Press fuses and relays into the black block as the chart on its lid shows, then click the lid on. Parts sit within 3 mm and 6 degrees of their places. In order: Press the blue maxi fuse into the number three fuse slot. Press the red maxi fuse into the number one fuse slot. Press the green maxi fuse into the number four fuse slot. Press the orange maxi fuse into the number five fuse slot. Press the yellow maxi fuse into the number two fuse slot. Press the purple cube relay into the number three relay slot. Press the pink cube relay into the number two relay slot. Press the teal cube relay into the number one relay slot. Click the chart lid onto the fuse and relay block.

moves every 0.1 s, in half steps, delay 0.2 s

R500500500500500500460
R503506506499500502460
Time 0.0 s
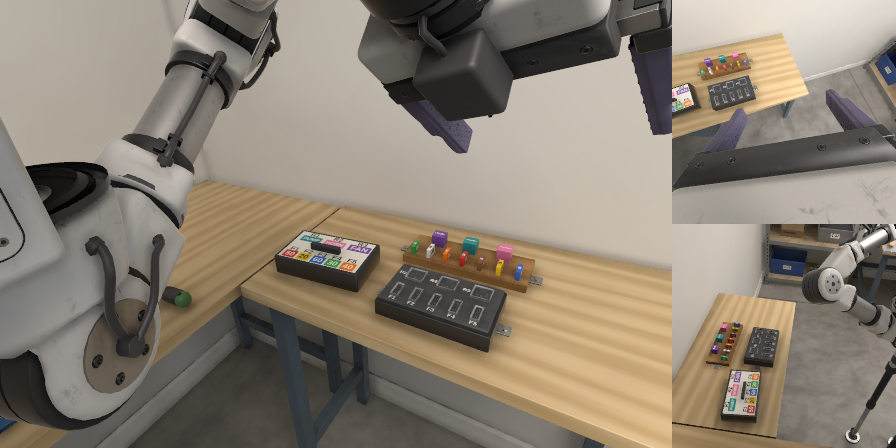C529 R533517313562567540570475434110e469497373

R510514516497498505460
R518526534495498509500
R526536550494498511460
R535548563496498512460
R540556570496498512460
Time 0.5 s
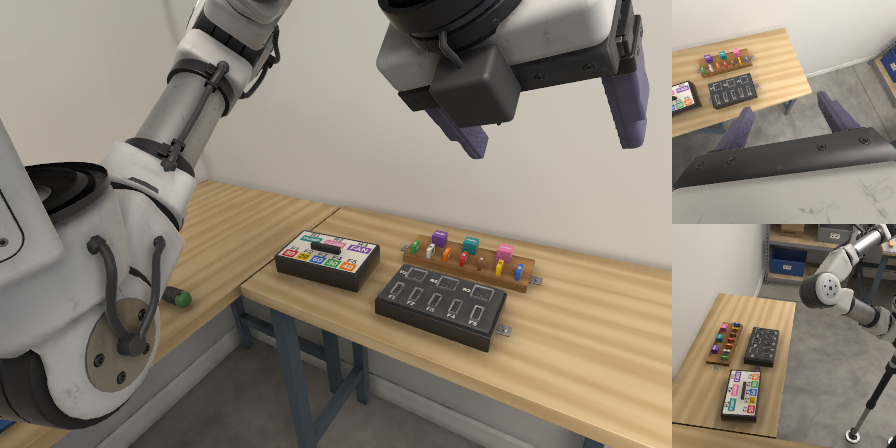C529 R536521318558571539572476435081e468500375

R542560576494496512466e464530522
R541560577494496512500e464524517
R541558577496498512500
R544560577496498512500
R544560577494498512500
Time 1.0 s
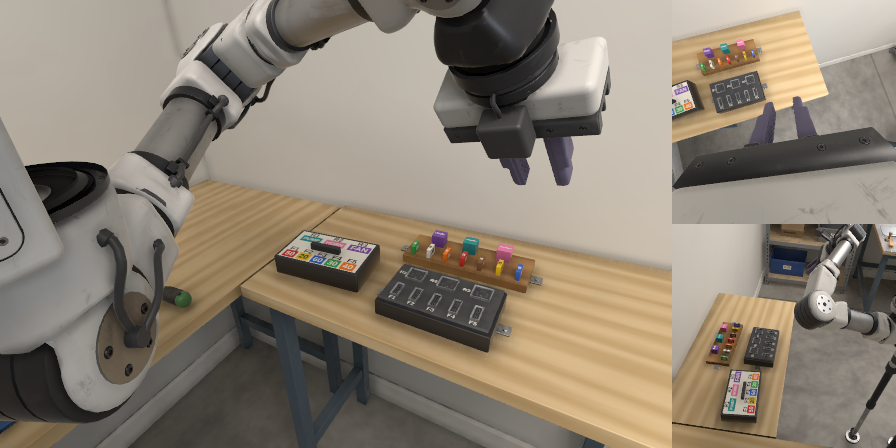C529 R547536338548579537577482438026e462510381

R543560578494496512500
R542560576496496512500
R542560576496498512500
R544560577494498512500
R544560577494496512500
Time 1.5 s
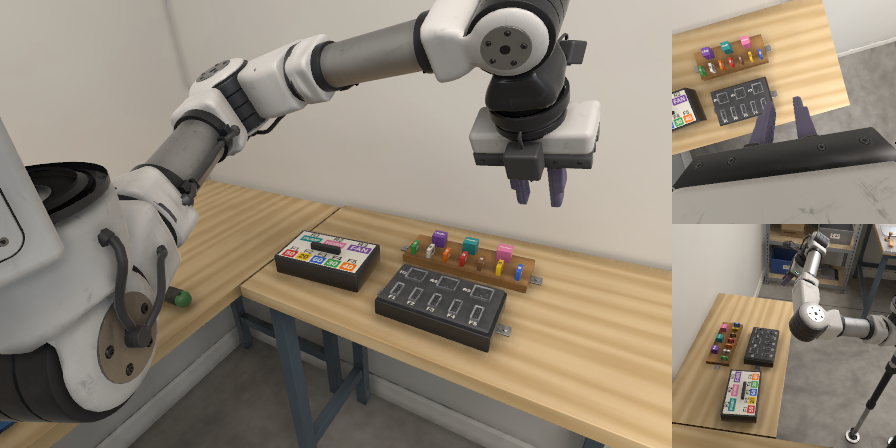C529 R559553359537586534580489441026e462520385

R543562574496496512500
R541564573496498512500
R541564573496498512500
R542564571495498509500
R542566571495498509500
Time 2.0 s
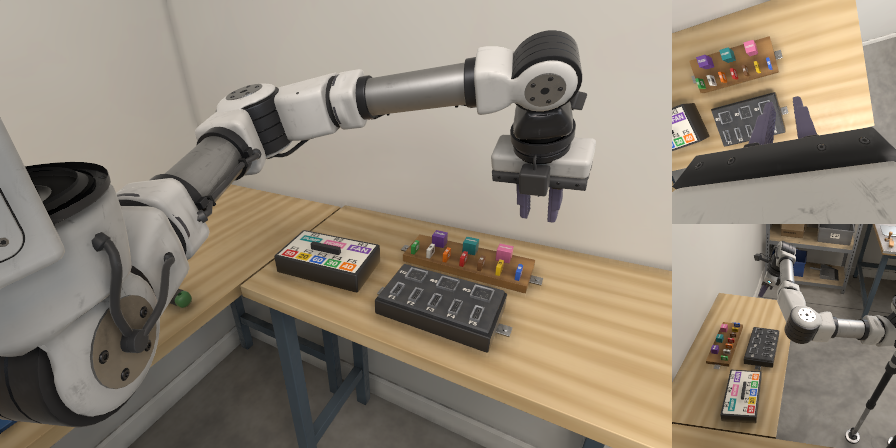C529 R570570379526592530582495444026e468528385

R539570568497498510500
R535566559499498506500
R530562547
R521548533
R512534520
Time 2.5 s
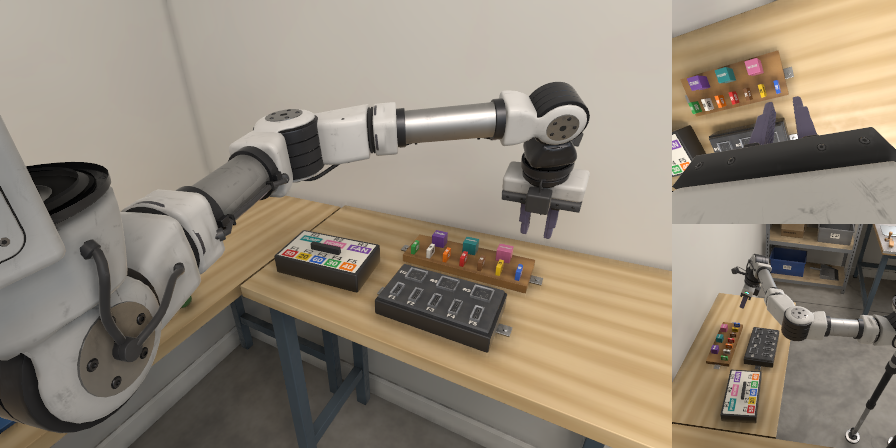C529 R580588397517595527584500445026e479537383

R505518507
R502508501
hold
hold
R497516505
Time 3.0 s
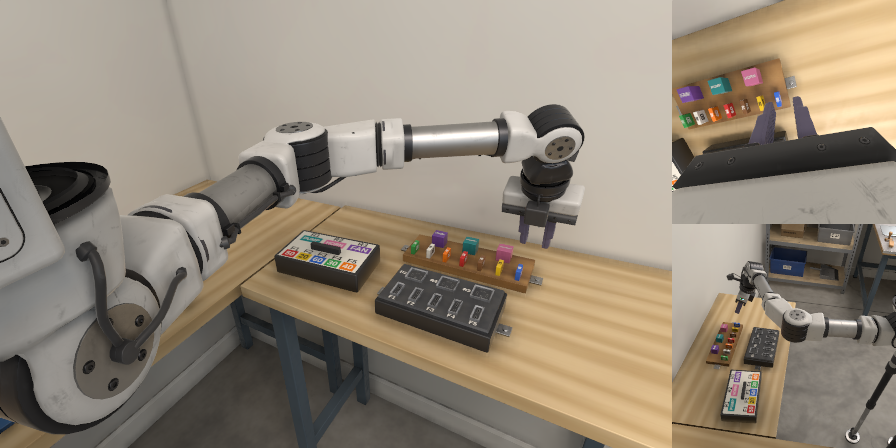C529 R583595401518594528584500445026e482541382

R491536513500498500500
R486562518e487538504
R486574518500498500500
R492568512
R495548504500500500474
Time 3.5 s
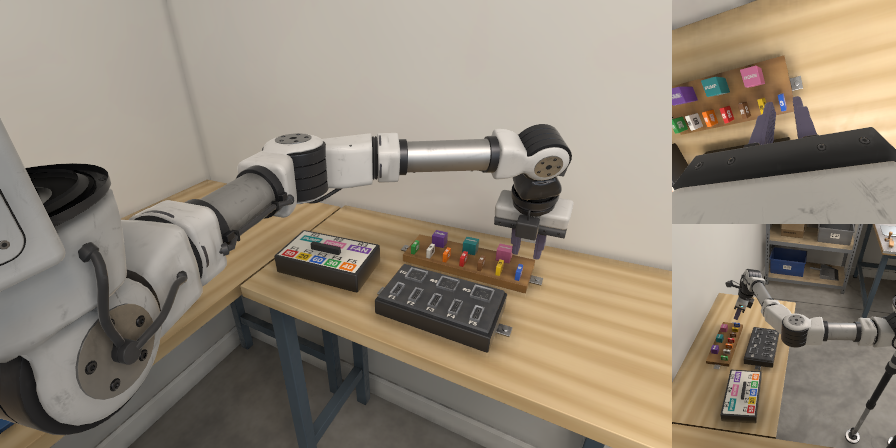C529 R581605404518594528584500446026e481545382

R498528499
R501514498
hold
hold
hold
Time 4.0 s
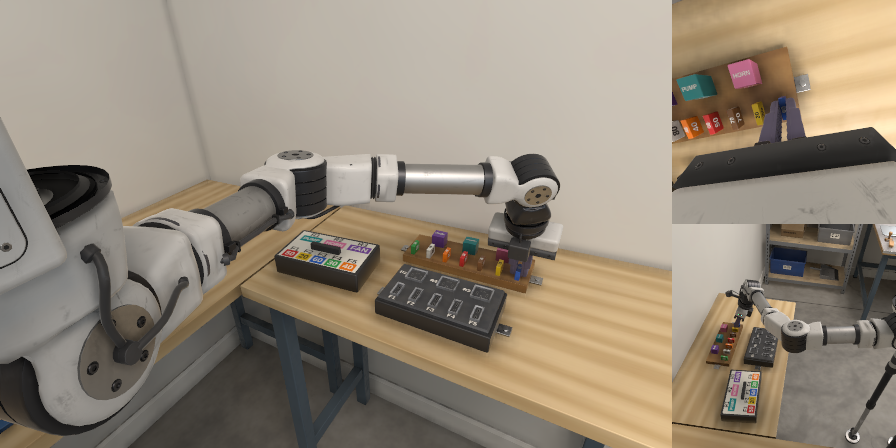C529 R580614405518594528584500446008e480552382

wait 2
R500488500
R498470499
R492448498
R481434493
R458434481
R433448468
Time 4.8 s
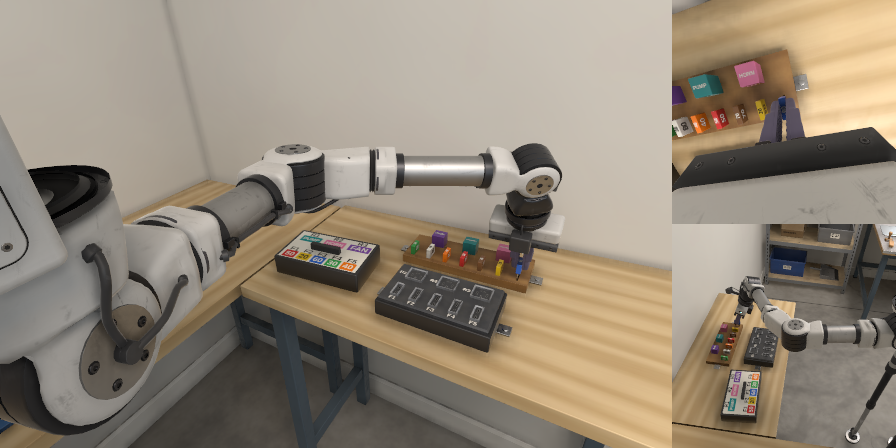C529 R579608404518594528584500446007e479549383

R416468461
R408488457
R405498453
R405500453
R410502456497498501500e421508504
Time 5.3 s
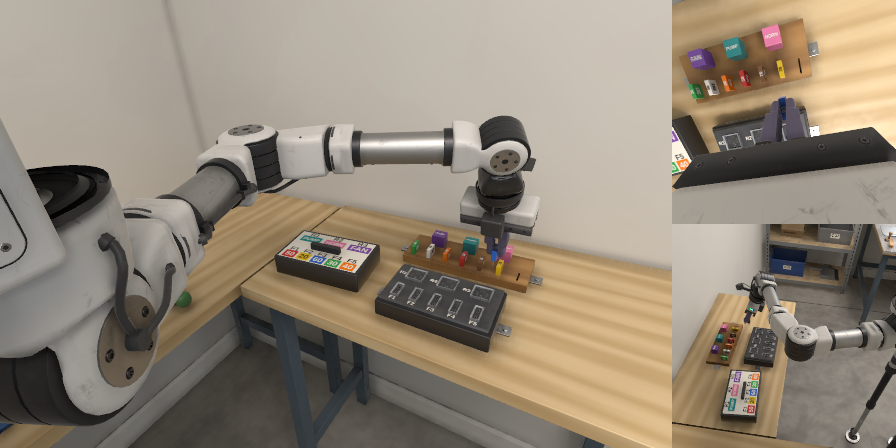C529 R561596396518594529584500446007e461542388

R416504459
R430508466
R444512473499500502500
R468516483
R488520494
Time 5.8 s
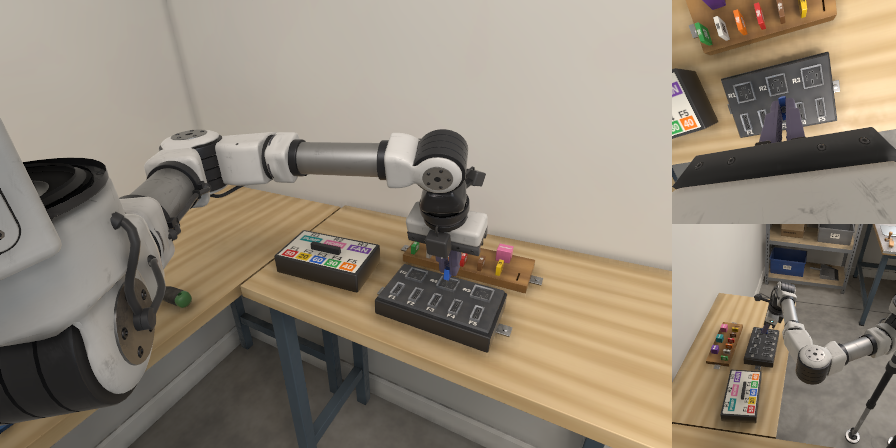C529 R539597385518594528585500447007e440543389

R496514498
hold
R500500500
hold
R502502501
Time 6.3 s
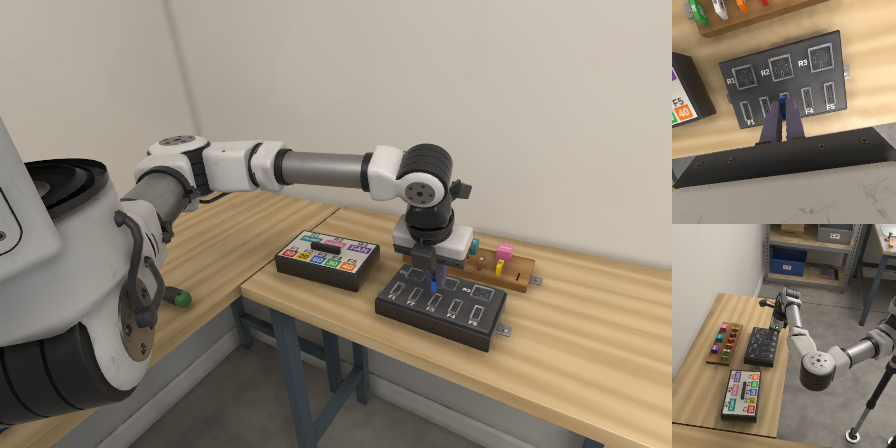C529 R534600383517594528585500447007e437544388

R500514500
R500526500
R500530500
R500528500
R500528500
R500528500
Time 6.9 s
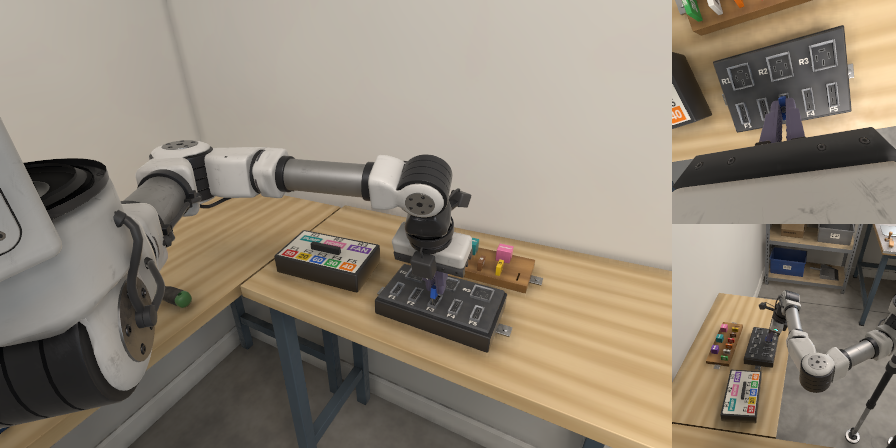C529 R534605383517594528585500447007e437547388

R500532500
R500538500
R500532500
R500530500
R500520500
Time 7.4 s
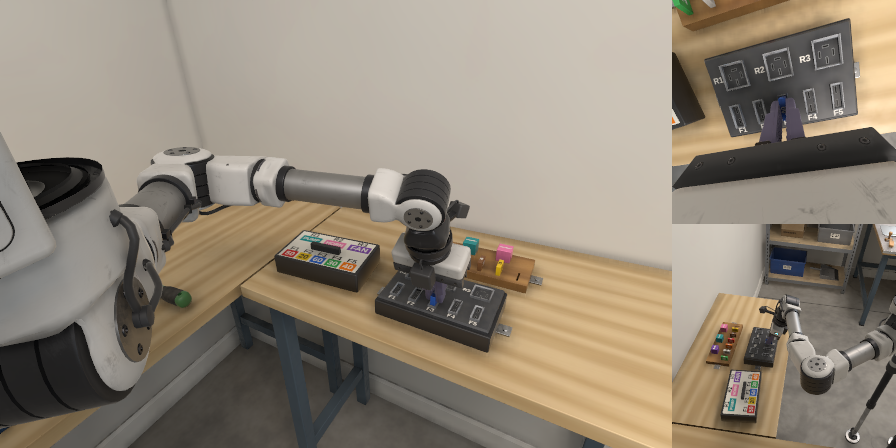C529 R534609383518594529585500447007e437549388

R500508500
R500500500
R500494500
R500492500
hold
